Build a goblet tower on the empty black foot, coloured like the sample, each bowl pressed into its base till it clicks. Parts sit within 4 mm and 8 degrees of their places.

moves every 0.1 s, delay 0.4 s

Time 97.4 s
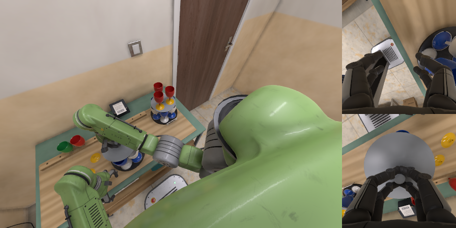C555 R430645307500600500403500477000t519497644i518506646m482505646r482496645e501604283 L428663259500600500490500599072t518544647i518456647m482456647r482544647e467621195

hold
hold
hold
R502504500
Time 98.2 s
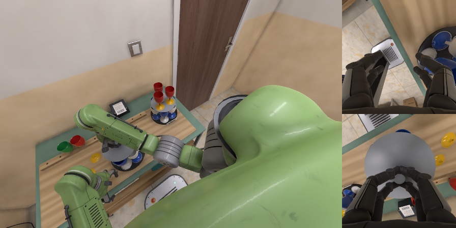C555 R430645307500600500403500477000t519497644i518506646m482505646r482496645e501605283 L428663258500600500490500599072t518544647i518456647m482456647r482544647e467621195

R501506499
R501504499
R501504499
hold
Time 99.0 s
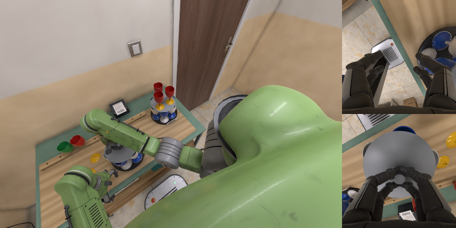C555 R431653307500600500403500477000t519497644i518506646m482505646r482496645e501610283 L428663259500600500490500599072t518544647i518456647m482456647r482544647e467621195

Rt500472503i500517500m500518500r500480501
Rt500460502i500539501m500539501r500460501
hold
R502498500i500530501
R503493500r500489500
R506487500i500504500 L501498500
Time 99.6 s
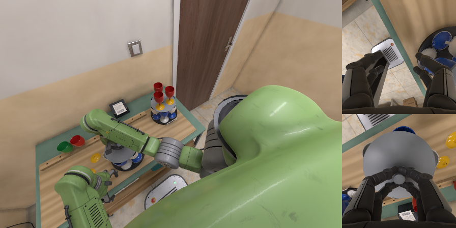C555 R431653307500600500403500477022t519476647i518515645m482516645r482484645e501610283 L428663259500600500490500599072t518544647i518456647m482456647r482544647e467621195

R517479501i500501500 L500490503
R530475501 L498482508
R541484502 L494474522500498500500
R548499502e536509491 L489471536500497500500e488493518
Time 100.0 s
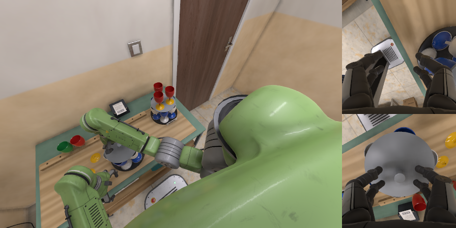C555 R431651307499600500403499477071t518456646i518544646m482543647r482457647e502609283 L428663259500600500490500599072t518544647i518456647m482456647r482544647e467621195

R551509502e538518489 L485480547500496501500e474492544
R551514502 L482492552499496500500
R550516503 L481498553500496500500
R550517502 L481500553501496500500
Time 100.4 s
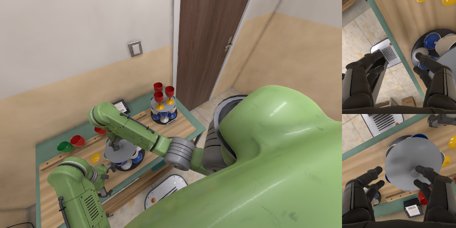C555 R445643308499600500403499477072t518456646i518544647m482543647r482456647e511605282 L426655266500600500488500599072t518544647i518456647m482456647r482544647e464617201

R551517501 L482500552501496501500e478497547
R551517501 L482499552501496501500e479491545
R551517501 L482499552502495501500
R550517502 L481500552502495501500
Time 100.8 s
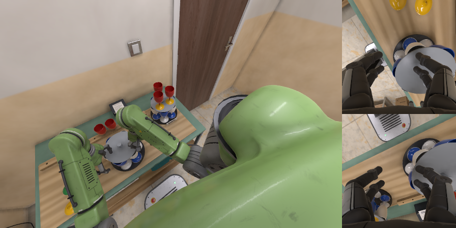C555 R466648309498600500403498477072t518456646i518544647m482543647r482456647e528612275 L418651288501600499482501598072t518544647i518456647m482456647r482544647e452614221

R546517502 L481501553502496501500
R541516502 L481501553502496501500
R529511501 L482500553502496501500
R516506499 L482500552502496500500
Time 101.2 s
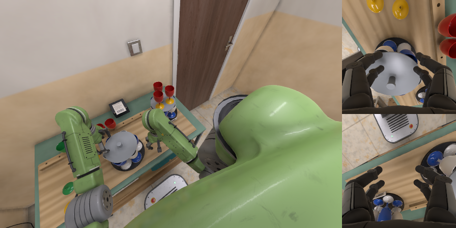C555 R488655310499600500403498477072t518456646i518544647m482543647r482456647e544615265 L410650311501600498476502597072t518544647i518456647m482456647r482544647e442610242

L483504550502496500500
R502500499 L485510546502496501500
L490518532502497501500
R501500499 L495524517502498501500
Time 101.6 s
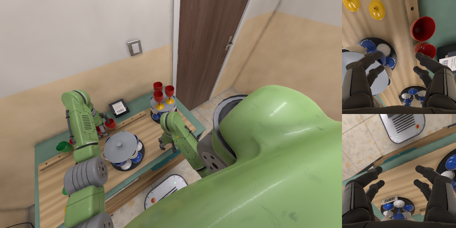C555 R503660311499600499403499477072t518456646i518544647m482543647r482456647e550617253 L401650337501600498469502595072t518544647i518456647m482456647r482544647e431603268

L498521506
L499513501
L500507499
Re498507503 Le500501499
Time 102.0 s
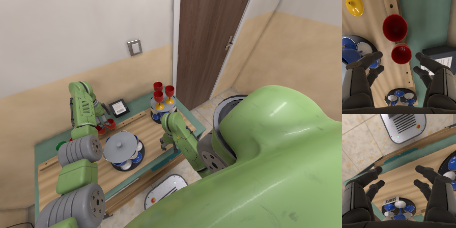C555 R504661311500600500403499477072t518456646i518544647m482543647r482456647e551617252 L396656350501600498465502594072t518544647i518456647m482456647r482544647e427596279

hold
hold
L500505499t500497500i500503500m500502500r500497500
L500511498t500495500i500505500m500504500r500495500
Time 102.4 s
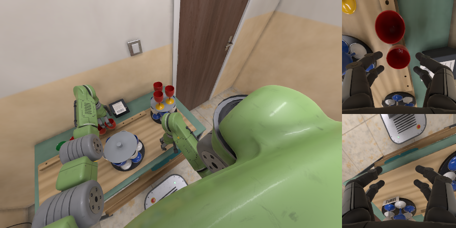C555 R504660311500600500403500477072t518456646i518544647m482543647r482456647e550618253 L396661352500600499465501594072t518544647i518456647m482456647r482544647e426597281

L500513497501500500500i500505500m500505500r500495500
L500512498t500495500i500505500m500505500r500495500
L500509498t500495500i500505500m500505500r500495500
L500504499t500495500i500505500m500505500r500495500
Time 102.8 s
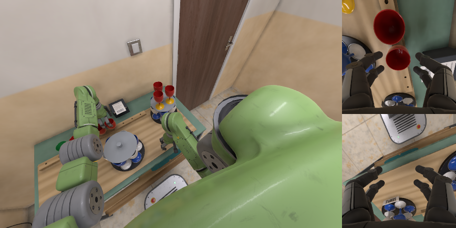C555 R504660311500600500403500477072t518456646i518544647m482543647r482456647e550618253 L396663352500600499465501594067t518541647i518458647m482458647r482542647e426597281

L500502499t500495500i500505500m500505500r500495500
Lt500495500i500505500m500505500r500495500
Lt500495500i500505500m500506500r500495500
Lt500495500i500505500m500506500r500495500
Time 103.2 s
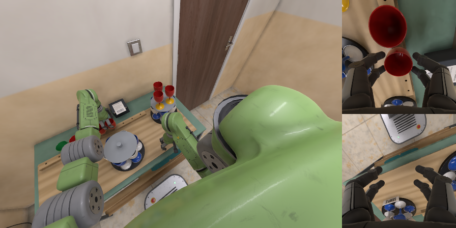C555 R504660311500600500403500477072t518456646i518544647m482543647r482456647e550618253 L396668351500600500465500594057t518536647i518463647m482463647r482537647e426599280

Lt500498500i500502500m500502500r500498500
Lt500493498i500510498m500510497r500490498
L501499498t500487496i500518495m500519494r500482495
Lt500484495i500523493m500524493r500477493
Lm500522494
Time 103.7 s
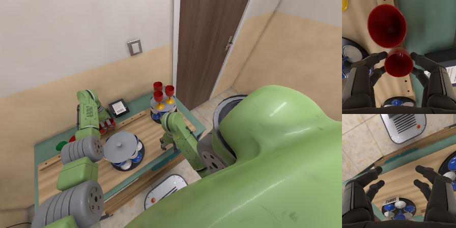C555 R504660311500600500403500477072t518456646i518544647m482543647r482456647e550618253 L396668352500600500465500594047t518531647i518468647m482468647r482532647e426599281

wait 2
L500492498
L500484498
L501473498
L501464497
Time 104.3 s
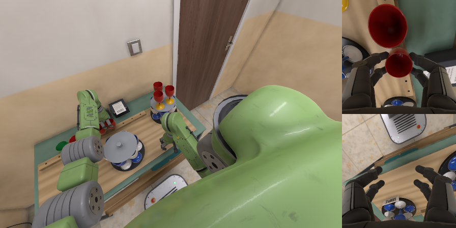C555 R504660311500600500403500477072t518456646i518544647m482543647r482456647e550618253 L396668351500600500465500594042t518528646i518471646m482470646r482529646e426599280

L502464490
L502470480
L502482467
L501492457
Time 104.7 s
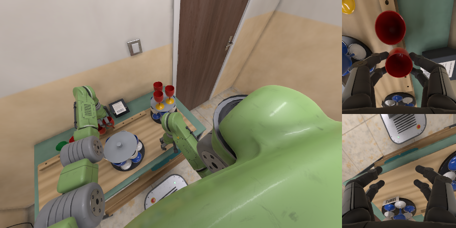C555 R504660311500600499403500477072t518456646i518544647m482543647r482456647e550618253 L396657351500600501465499594041t518528646i518471646m482471646r482529646e427597279

L499499455
L497500460
L496501473
L497501486
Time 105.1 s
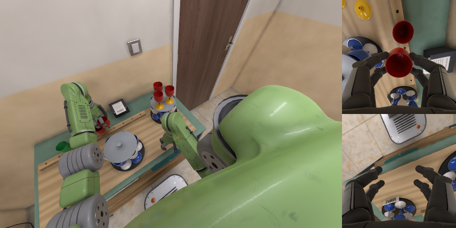C555 R504660311500600499403499477072t518456646i518544647m482543647r482456647e550618253 L396648338500600501465499594041t518528646i518471646m482471646r482529646e429602269

L498501494
hold
hold
hold
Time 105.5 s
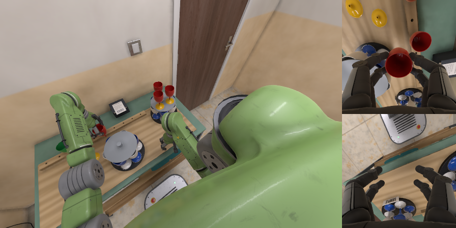C555 R503660311500600500403500477072t518456646i518544647m482543647r482456647e550618254 L395648327500600501465499594041t518528646i518471646m482471646r482529646e430605261

hold
B494506500
B484518500
B475529500
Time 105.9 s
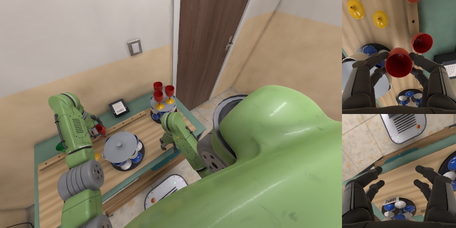C555 R504660311500600500403500477072t518456646i518544647m482543647r482456647e550618253 L395649326500600500465500594041t518528646i518471646m482471646r482529646e430605260

B468537500
B464541500
B465540500
B471533500
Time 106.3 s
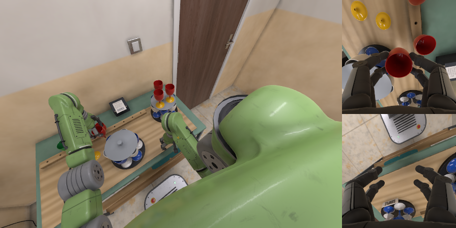C556 R503661309499600499403499477072t518456646i518544647m482543647r482456647e550618249 L395649324500600499465500594041t518528646i518471646m482471646r482529646e429605256

B480523500
B490511500
hold
hold
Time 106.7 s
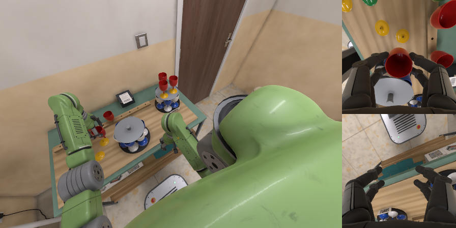C555 R504660312500600500403500477072t518456646i518544647m482543647r482456647e552618258 L395648327500600501465499594041t518528646i518471646m482471646r482529646e432605265

hold
hold
hold
hold
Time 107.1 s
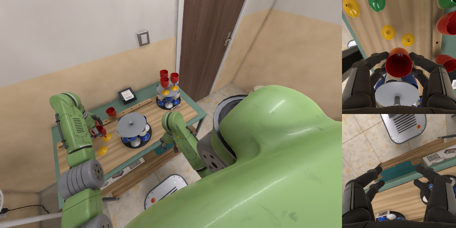C555 R504660312500600500403500477072t518456646i518544647m482543647r482456647e550618254 L395649327500600500465500594041t518528646i518471646m482471646r482529646e431605261

hold
hold
hold
L499501497
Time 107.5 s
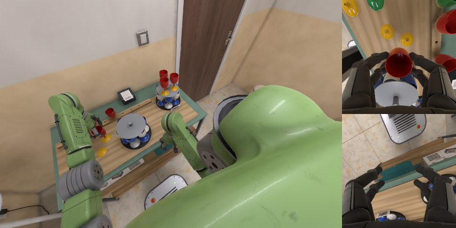C555 R504660311500600500403500477072t518456646i518544647m482543647r482456647e550618253 L395649326500600500465500594041t518528646i518471646m482471646r482529646e431605260

L496503491
L490507480
L485511470
L483514466
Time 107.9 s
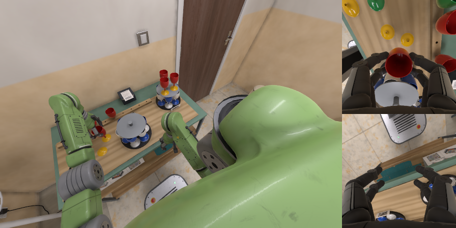C555 R503660311500600499403500477072t518456646i518544647m482543647r482456647e550618253 L395649326500600500465500594041t518528646i518471646m482471646r482529646e430605259

L484514469
L490512480
L496511490
L500509496
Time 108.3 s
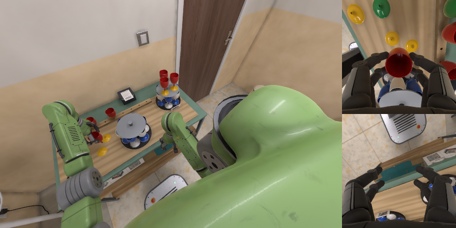C555 R504660311500600500403499477072t518456646i518544647m482543647r482456647e550618253 L390653317500600501465499594041t518528646i518471646m482471646r482529646e430608255

L500506499499500501500
hold
hold
hold
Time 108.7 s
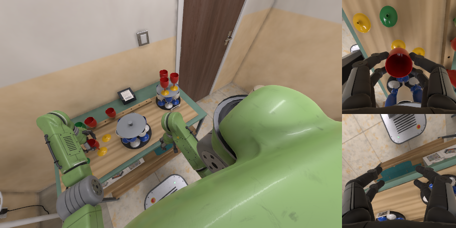C555 R504660311500600500403500477072t518456646i518544647m482543647r482456647e550618253 L386659310500600500465500594041t518528646i518471646m482471646r482529646e430613249

L501502498
L500505498
L500505498
L500503499
L500504500
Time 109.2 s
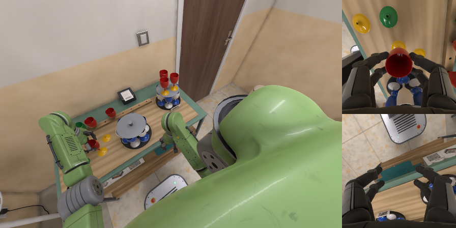C555 R503660311500600500403500477072t518456646i518544647m482543647r482456647e550618253 L386660310499600500465500594041t518528646i518471646m482471646r482529646e430613249

L501505500
L501504499
hold
hold
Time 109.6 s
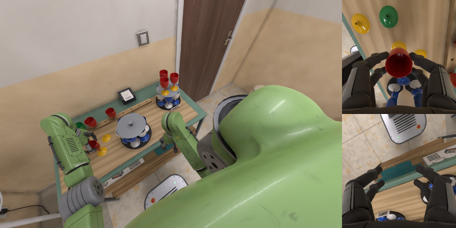C555 R503660311500600500403500477072t518456646i518544647m482543647r482456647e550618253 L386662309499600500465500594041t518528646i518471646m482471646r482529646e430615248

hold
L500506499500500499500
L501511499
L501515498
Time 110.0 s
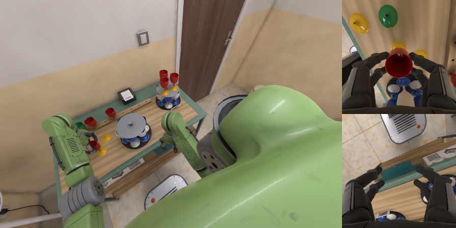C555 R503660311500600500403500477072t518456646i518544647m482543647r482456647e550618254 L386663309499600500465500594041t518528646i518471646m482470646r482529646e430615248

L501519498
hold
L501517498499500499500
hold
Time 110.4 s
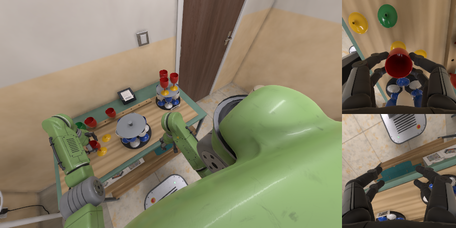C555 R503660311499600500403499477072t518456646i518544647m482543647r482456647e549619254 L385664310499600501465499594041t518528646i518471645m482471646r482528645e429616249

hold
L500508498
L500499498
L500491498
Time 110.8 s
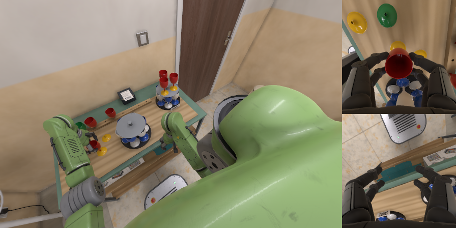C555 R503660312499600500403499477072t518456646i518544647m482543647r482456647e549619254 L385664311499600501465498594040t519528645i518471645m482471645r482528645e429616249

L501481499
L501466499
L503456499
L507451506
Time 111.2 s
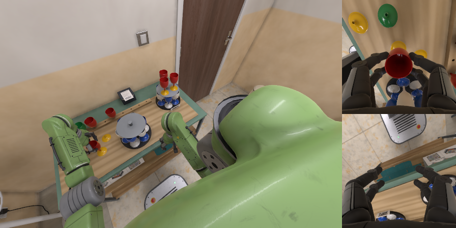C555 R503660311500600499403500477072t518456646i518544647m482543647r482456647e550618253 L386663309500600500465500594041t519528646i518471645m482470646r482528645e431615248

L513452514
L524459521
L534468525
L540473524
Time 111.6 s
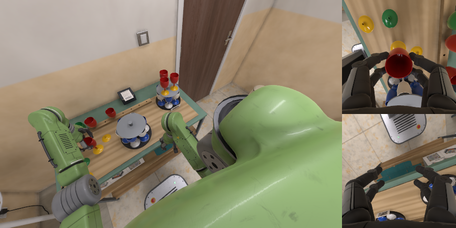C555 R504660311500600500403500477072t518456646i518544647m482543647r482456647e550618253 L386648310500600501465499594041t519528646i518471645m482471646r482528645e430609249

L544474521
L546476518
L547478517
L547480517
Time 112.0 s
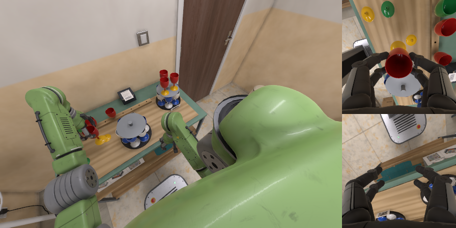C555 R504660311500600500403500477072t518456646i518544647m482543647r482456647e550618253 L398632319500600500465500594041t519528646i518471645m482471646r482528645e432597255

L547480517
L547481517
L547482517
L546483518
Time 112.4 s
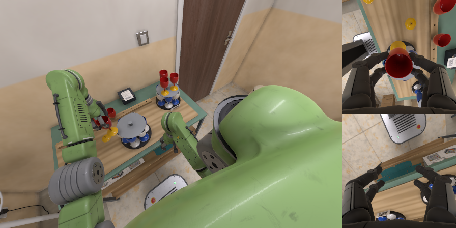C555 R503660311500600500403500477072t518456646i518544647m482543647r482456647e550618253 L420621329499600500465500594041t519528646i518471645m482471646r482528645e441586260

L542486519
L532498515
L519511509
L508522503e503516502
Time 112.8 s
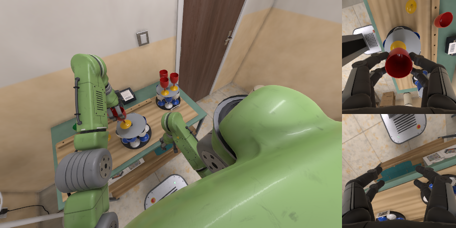C555 R503660311500600500403500477072t518456646i518544647m482543647r482456647e550618253 L441613337500600500465500594041t519528646i518471645m482471646r482528645e449578266

L501527499e501515496
L499521498
L499511499
L500504499
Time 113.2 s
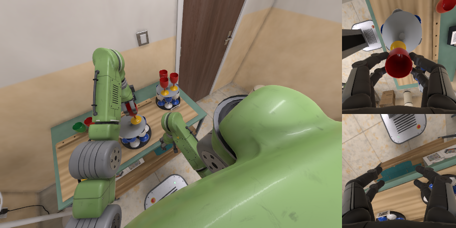C555 R503660311500600499403499477072t518456646i518544647m482543647r482456647e550618253 L450617342500600500465500594041t519528646i518471645m482471646r482528645e453580270

hold
hold
hold
hold
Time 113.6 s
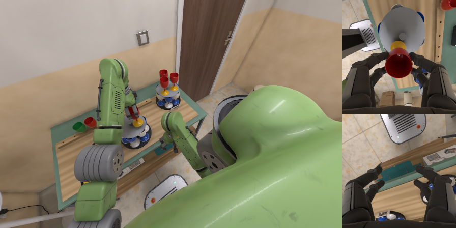C555 R503660311500600499403500477072t518456646i518544647m482543647r482456647e550618253 L450623342500600500465500594041t519528646i518471645m482471646r482528645e453584269

hold
L499500498
L499500498
L499499498
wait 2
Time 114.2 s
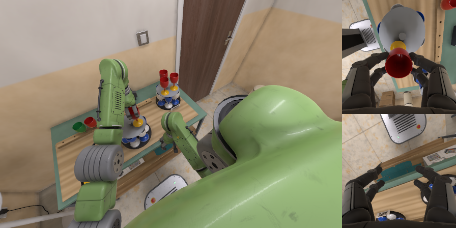C555 R503660311500600499403499477072t518456646i518544647m482543647r482456647e550618253 L450623342500600500465500594041t519528646i518471645m482471646r482528645e453584269

L500506498501500500500
L499512497502500500500e500510493
L499511497502500500500
L500506498
L500506499
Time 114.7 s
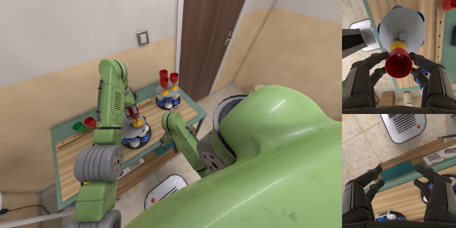C555 R503660311500600499403499477072t518456646i518544647m482543647r482456647e550618253 L450624342500600501465499594041t519528646i518471645m482471646r482528645e453585268

L500506499
hold
L500503498
hold
